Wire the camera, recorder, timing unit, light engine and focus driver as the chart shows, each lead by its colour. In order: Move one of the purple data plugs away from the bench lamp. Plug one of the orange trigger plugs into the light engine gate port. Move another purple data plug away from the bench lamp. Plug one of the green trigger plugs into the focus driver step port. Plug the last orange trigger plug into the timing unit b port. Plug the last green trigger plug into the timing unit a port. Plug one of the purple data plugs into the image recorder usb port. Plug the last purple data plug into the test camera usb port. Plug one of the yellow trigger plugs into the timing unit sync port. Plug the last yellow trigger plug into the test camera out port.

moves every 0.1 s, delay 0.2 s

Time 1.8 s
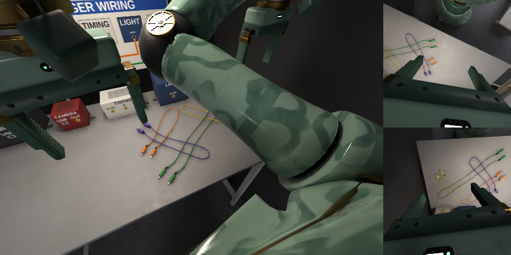C546 R544544351499600501418500443110e494519309 L469543285500600500418500442110e416487236 E465547

B523527471
B522525473
B520523475
B518521478
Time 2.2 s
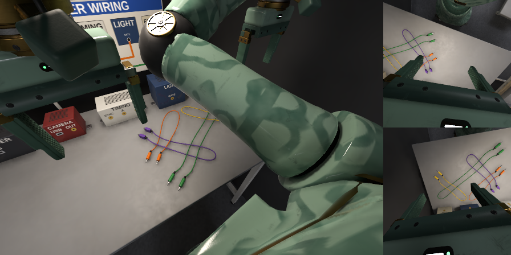C546 R544544351499600501418500443110e494519309 L469543285500600499418500442110e416487236 E465547

B515517482
B512514485
B510511488
B507508492
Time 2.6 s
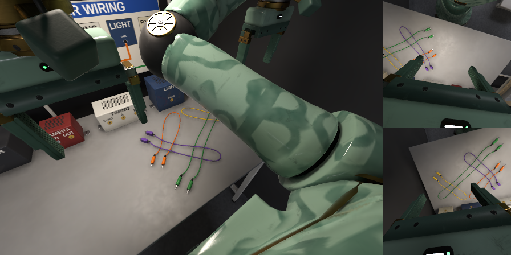C546 R544544351500600501418500443110e494519309 L469543285501600500418500442110e415487236 E465547

B503504496
hold
hold
hold
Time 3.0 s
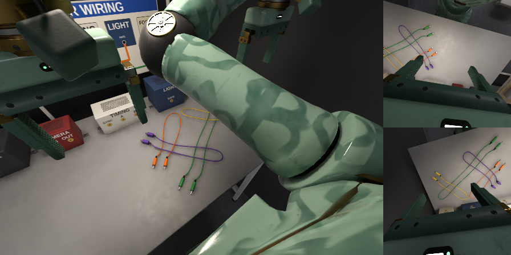C546 R544544351500600501418500443110e494519309 L469543285501600499418500442110e415487237 E465547

hold
E502500
E519503
E549507
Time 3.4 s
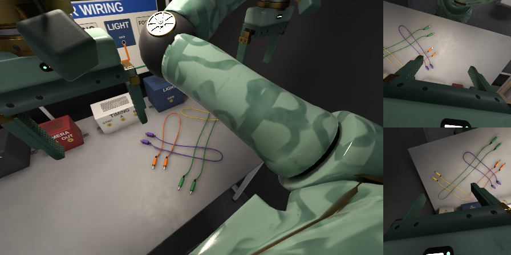C546 R544544351500600501418500443110e494519309 L469543285500600499418500442110e414487237 E465547

E582512
E604516
E607516
E590514
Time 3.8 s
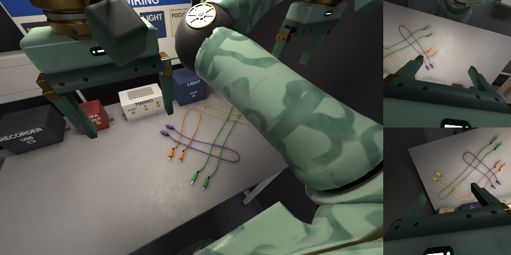C548 R570544339500600501407500462110e511519310 L482542291500600499408500462110e418487257 E478549

E558509
hold
hold
hold
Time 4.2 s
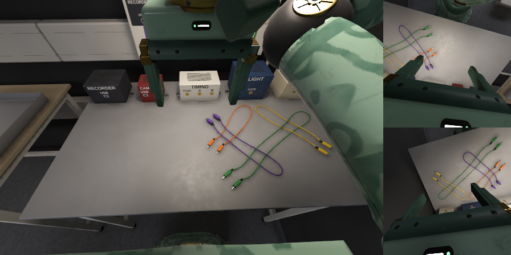C552 R604542308500600501400500498110e539517302 L506541295500600499400500497110e433486286 E499552

hold
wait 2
L494506506502501500500
L488513513505503500500
L482521521507504500500
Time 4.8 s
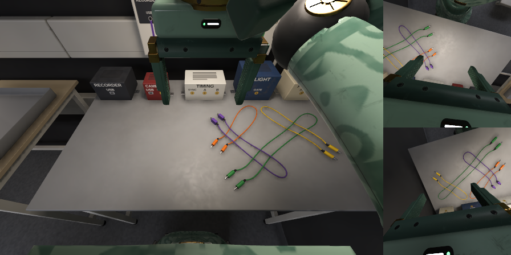C552 R606542306500600501400500500110e541517301 L507541295500600499400500499110e435485287 E500552

L477526527509505500500
L473530530510506499500
L471532532511507499500
L471533534512507499500
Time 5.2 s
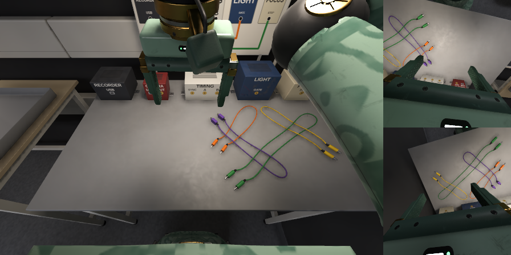C552 R606542306500600501400500500110e541517301 L500550304501600509400500505110e427491291 E500552

L472533534512507499500
L471533533512506499500
L472532532511506498500
L476527528510506498500
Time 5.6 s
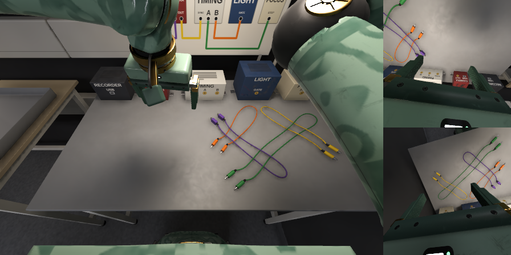C552 R606542306500600501400500500110e541517301 L488564318504597525401500516110e413505294 E500552

L481521522508504499500
L487514515506503499500
L491509509504502499500
L495504504
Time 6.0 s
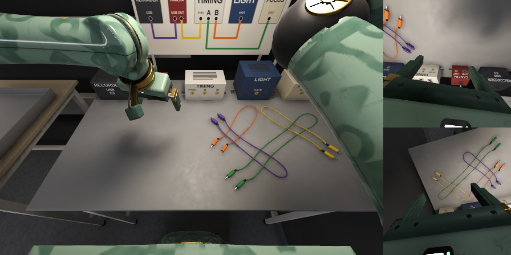C552 R606542306500600501400500500110e541517301 L477576330510592538403500524110e402519293 E500552

L499501501501500500500
hold
hold
hold
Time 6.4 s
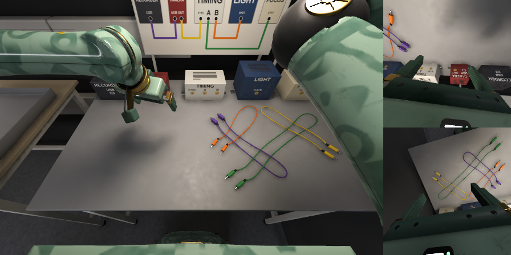C552 R606542306500600501400500500110e541517301 L475579333511591541403500526110e399523292 E500552

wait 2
L500498500
hold
L500499499
hold
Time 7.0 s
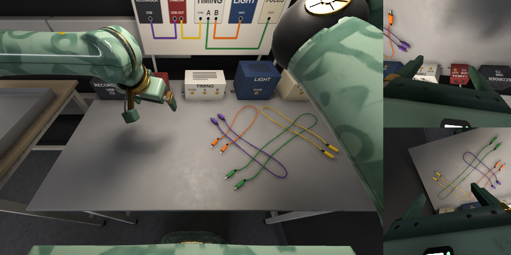C552 R606542306500600501400500500110e541517301 L475579333511591541403500526110e399523292 E500552

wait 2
R502500497499499499500
R506501494497497498500
R510502491495496496500
R514503488493494494500
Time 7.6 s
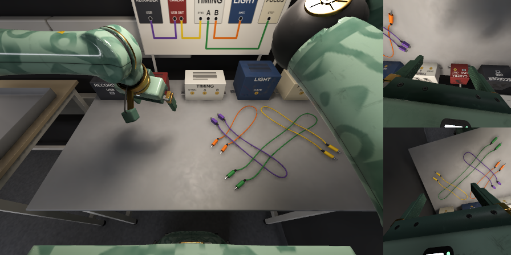C552 R606542306501600500400501499110e541518301 L475578333511591541403500526110e399522292 E500552

R518503484490492493500e509518506
R521502479487491492500e512523507
R525500474483490491500
R528496469479490489500
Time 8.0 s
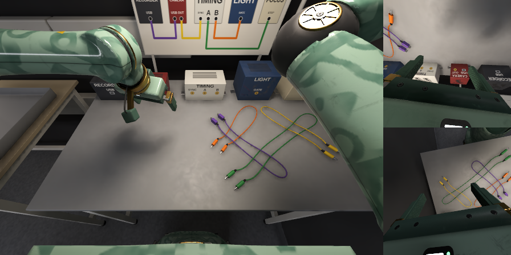C552 R612544301509599490401508490110e544522303 L475578333511591541403500526110e399522292 E500552

R530489465475490488500e518533505
R531482460470492487500e522538504
R530473458465493487500e524541501
R527461460460493486500e526545498
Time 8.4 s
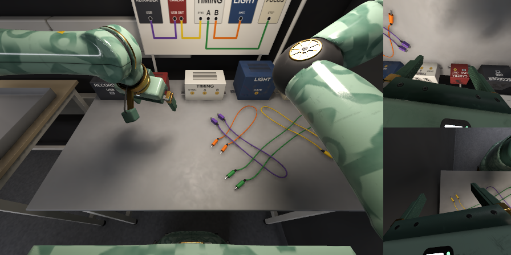C552 R624542288527589464406517471110e550534306 L475578333511591541403500526110e399522292 E500552

R520450467456494486500e527548494
R512440477451496486500e529551489
R503431491447498486500e531552483
R491427510443501486500e533552477
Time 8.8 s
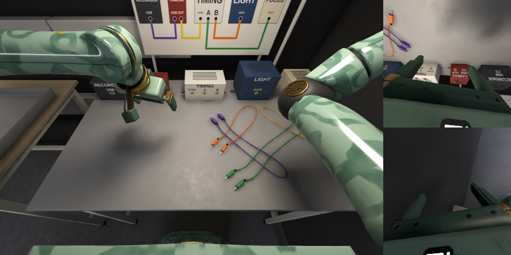C552 R636526272548550427413513452110e561552305 L475578333511591541403500526110e399522292 E500552

R477428532439504486500e534553470
R463437556436507485500e536551464
R447452580436509477500e540548457
R429472594442502463500e548538451
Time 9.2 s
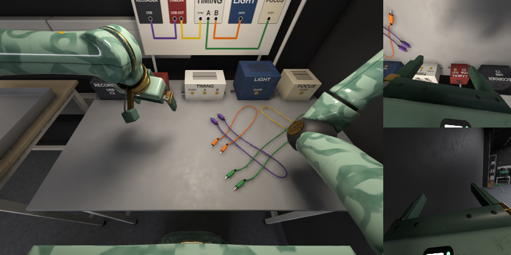C552 R632497275550471418413489451110e575573297 L475579333511591541403500526110e399523292 E500552

R422492587455486454500e552521454
R424508570466470455500e548505463
R424521564469461462500e538496474
R414537570464459469500e524494487 L500500500
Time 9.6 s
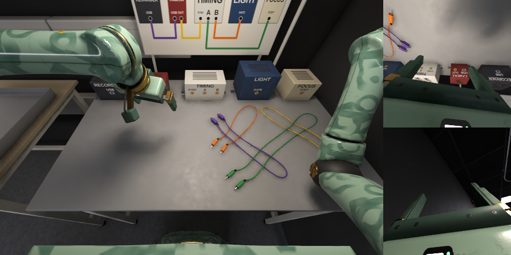C552 R605483310513406470409500459110e593588279 L475578333511591541403500526110e398522292 E500552

R403553574460461475500e510495498
R396567569458465479500e500496505
R396577557457469481500e497495508
R402579545458475481500e498491512
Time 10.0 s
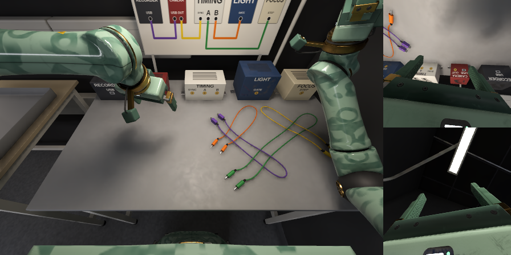C552 R567498340471405514451502413110e603587273 L475579333511591541403500526110e399523292 E500552

R415565536462485480500e500482518
R432543528469494479500e502474522
R445529519475499478500e504468523
R455526511479501476500
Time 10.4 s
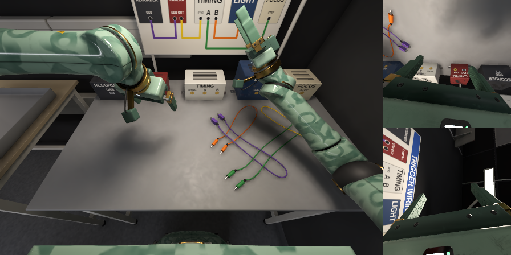C552 R526529361438437546479457412110e601583278 L475578333511591541403500526110e399522292 E500552

R464530505481500473500
R472534500482500471500e505461518
R480538495484500470500e504463515
R488541489486499469500e503464513
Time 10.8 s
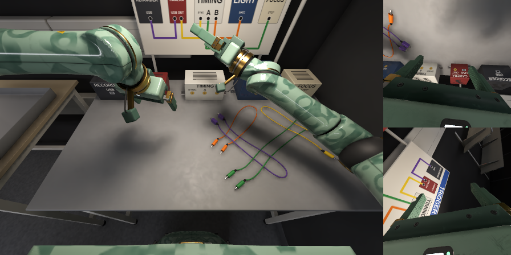C552 R505543367422479559461442428110e601571288 L475578333511591541403500526110e399522292 E500552

R497541486487498469500e504465510
R505540484487498470500
R512537482488498471500
R518533482490498472500
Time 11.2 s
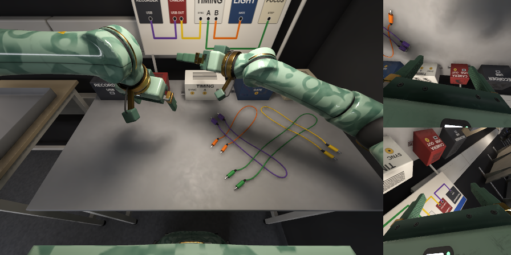C552 R500561363423527558437452439110e603557293 L475579333511591541403500526110e399523292 E500552

R522529482491497474500
R525525483491497476500e501475503
R526520484492497478500e501475502
R525515485493498480500
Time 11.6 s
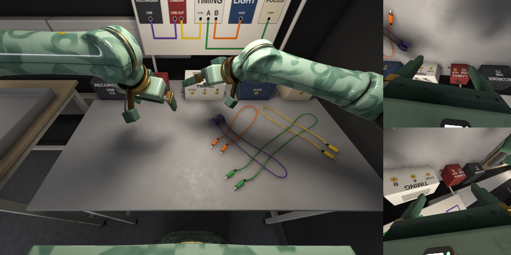C552 R507576355440563549423472443110e604546295 L475579333511591541403500526110e399523292 E500552

R524512486493498482500
R521509488494498485500
R518506490495498488500
R514504492497499490500
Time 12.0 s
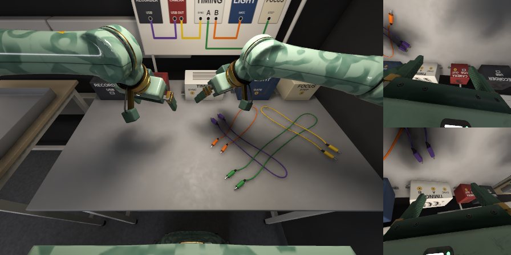C552 R518584349461583540419490442110e605537295 L475578333511591541403500526110e399522292 E500552

R510502494498499493500
R506501496498499496500
hold
hold
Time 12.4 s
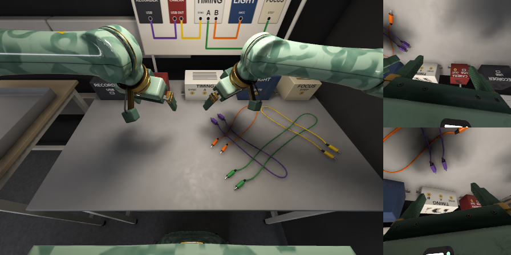C552 R525586345473590535420499440110e605534295 L475579333511591541403500526110e399522292 E500552

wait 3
R500499499
hold
hold
R500508500500500500484
R500518500500500500460
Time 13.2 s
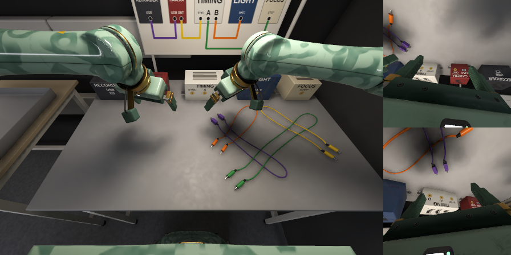C552 R525586345474591534420500440110e605533295 L475578333511591541403500526110e399522292 E500552

R500528499500500500469
R500534499500500500471
R500533499
R500527500501500500491e498512500
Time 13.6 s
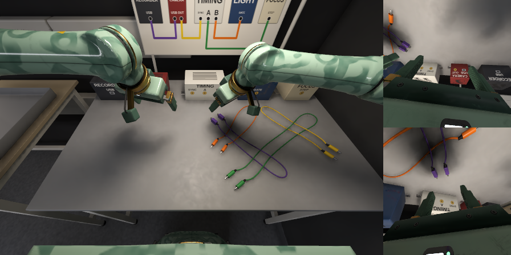C552 R525593345475591534420500440063e604537295 L475579333511591541403500526110e399522292 E500552

R501520500
R501513499
R500506499
hold
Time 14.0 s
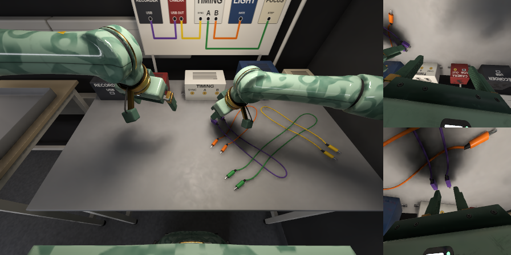C552 R525606345475591534420500440032e604544295 L475579333511591541403500526110e399523292 E500552

hold
hold
R500500499
R499502498
R498504498499499500500
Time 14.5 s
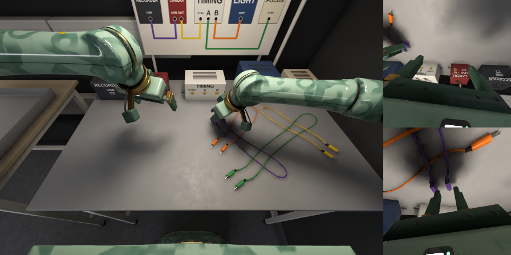C552 R525608345475590534420500440032e604545295 L475579333511591541403500526110e399523292 E500552

R498504498
R499505498500499500500
R499505498
R499505499
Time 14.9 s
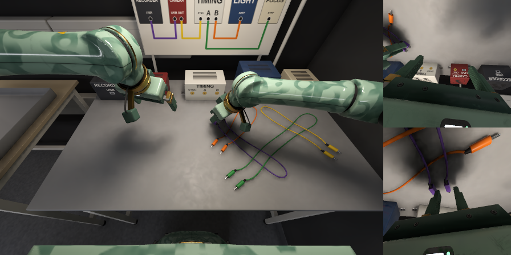C552 R525609345474591533421500439032e603546295 L475579333511591541403500526110e399523292 E500552

R499505499
R500505499
R500505499
R500505500
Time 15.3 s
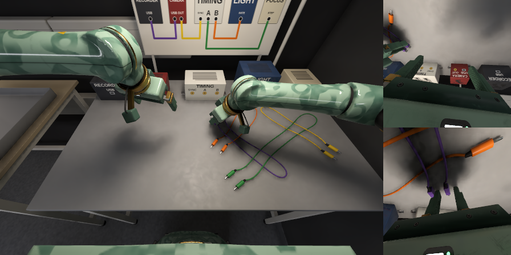C552 R524611344474591533421500439032e603547295 L475579333511591541403500526110e399523292 E500552

R500505500
R500505499
R500505499
R500505500
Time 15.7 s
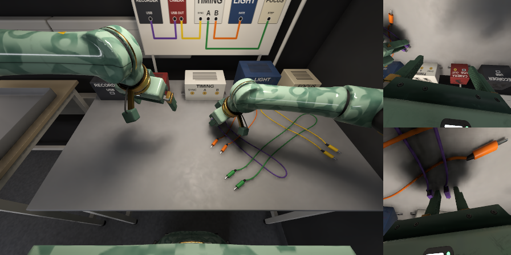C552 R524614344474591533421500439032e603548295 L475579333511591541403500526110e399523292 E500552

R500499500
hold
hold
hold
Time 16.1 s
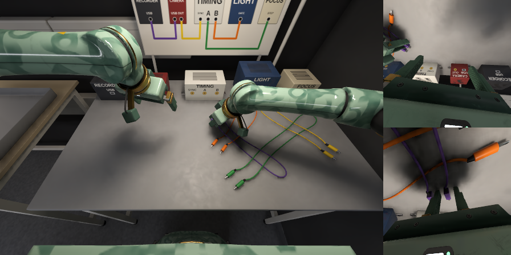C552 R524614344474591533421499439032e603549295 L475579333511591541403500526110e399523292 E500552

hold
hold
R500500500500500500468
hold
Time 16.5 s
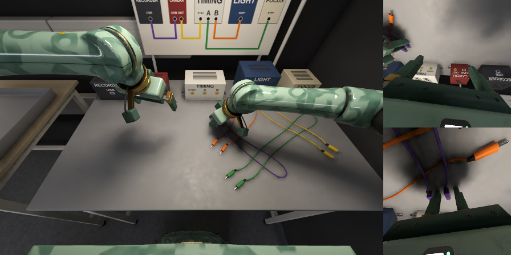C552 R524614344474591533421500439032e602549295 L475579333511591541403500526110e399523292 E500552

hold
hold
hold
hold
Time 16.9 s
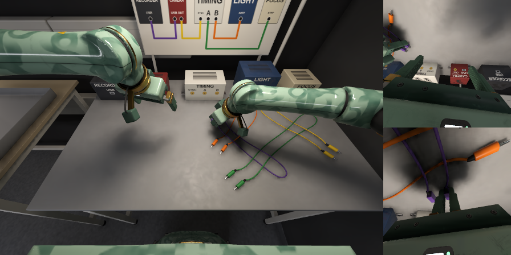C552 R524614344474591533421500439011e602549295 L475579333511591541403500526110e399523292 E500552

R499490497500499499500
R498479495500497499500
R495469491500494500500
R492463485500491500500
R486466473500484500500
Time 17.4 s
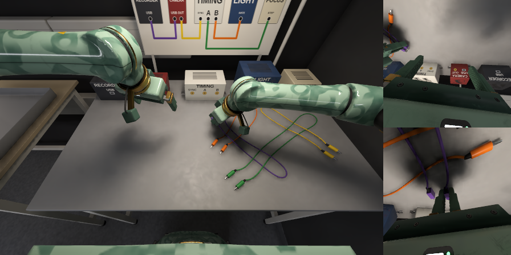C552 R524610343474591533422500437011e603546295 L475579333511591541403500526110e399523292 E500552

R479474463499477500500
R476484458499473500500
R476492456500472500500
R478503457500472500500
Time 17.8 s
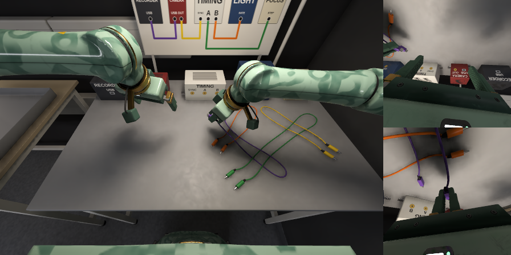C552 R518597333467591526438500421011e605540295 L475579333511591541403500526110e399523292 E500552

R479513458499472500500
R480523460499472500500
R483529463500473500500
R487529470500478500500
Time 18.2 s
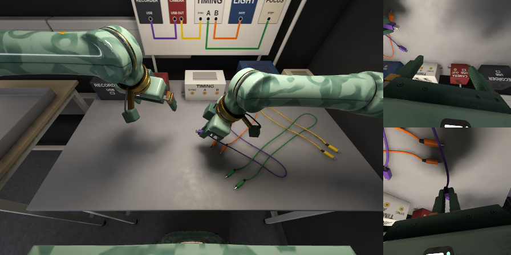C552 R509597315459591511476501403011e603542296 L475579333511591541403500526110e399523292 E500552

R491525478500484500500
R494519486500490500500
R496512492500494500500
R498506495
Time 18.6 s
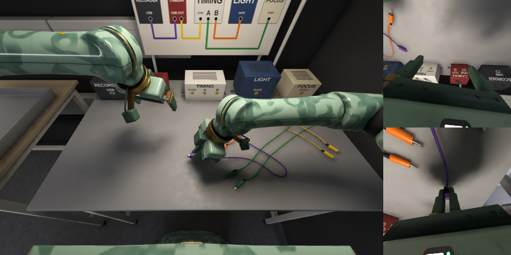C552 R503609301458591497509501400011e598551297 L475579333511591541403500526110e399523292 E500552

R500502498
hold
hold
hold
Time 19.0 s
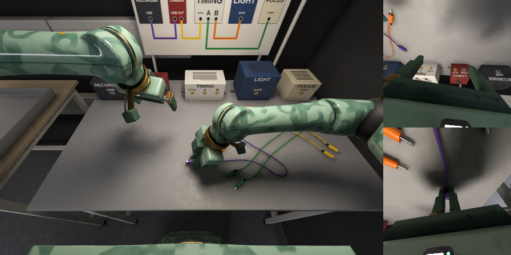C552 R502613299458591495514501401011e597554297 L475579333511591541403500526110e399523292 E500552

hold
R500501500
R500503500
R500504499
R500504499
R500504499
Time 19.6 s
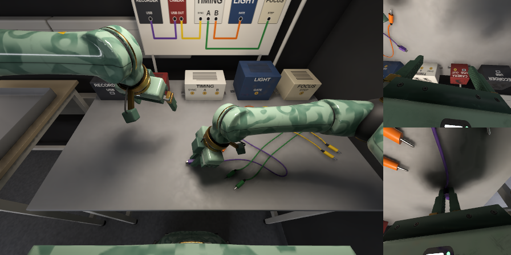C552 R502614299458591495514500401011e597554297 L475579333511591541403500526110e399523292 E500552

R500499499
hold
R500500500
hold
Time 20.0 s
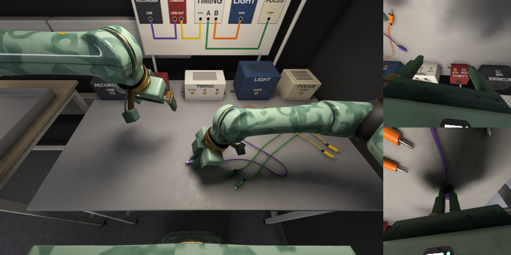C552 R502614299458591495514501401011e597555296 L475579333511591541403500526110e399523292 E500552

hold
hold
R500500500500500499521
hold
hold
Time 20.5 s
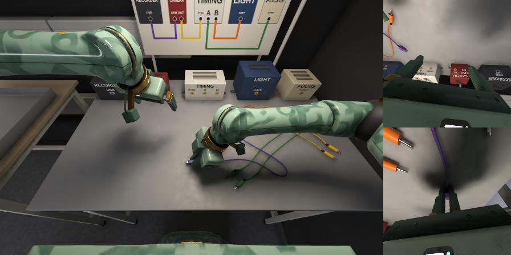C552 R502614299458591494514500401011e597555296 L475579333511591541403500526110e399523292 E500552

hold
R501497499
R505488500
R510477501500499501500
R517468503500495501500
